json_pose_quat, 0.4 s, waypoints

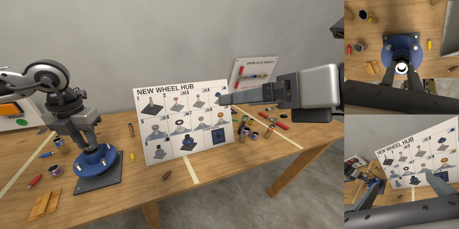R 375 -105 1164, 61 63 -48, 60 -76 -25, 110. L 340 309 1002, 0 0 -100, 15 -99 0, 27. Base. Camera 128 13 1273, 83 12 -54, 14 -99 0
{"right": {"position": [0.375, -0.105, 1.164], "rotation": [0.265, -0.832, -0.220, -0.434], "gripper": 0.110}, "left": {"position": [0.340, 0.309, 1.002], "rotation": [0.002, -0.997, -0.076, 0.001], "gripper": 0.027}, "base": [0.000, 0.000, 0.000]}

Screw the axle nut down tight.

{"right": {"position": [0.375, -0.105, 1.163]}, "left": {"rotation": [0.000, -0.934, 0.358, 0.002], "gripper": 0.022}}
